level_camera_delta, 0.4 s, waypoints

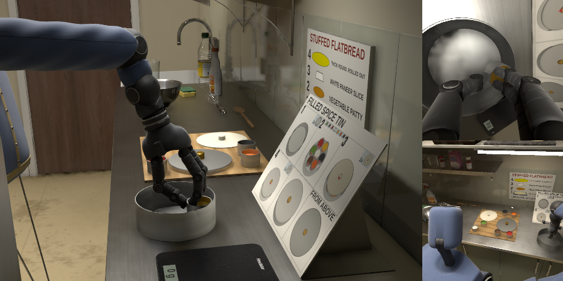R -58 486 1097, 36 93 -8, 91 -37 -19, 6, tips 0 -18 176, 15 11 178, -15 10 178. Base. Camera 560, 0 30 95, 100 1 0

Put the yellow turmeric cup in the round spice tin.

R500519499500500500494t500511496i500492496m500491497
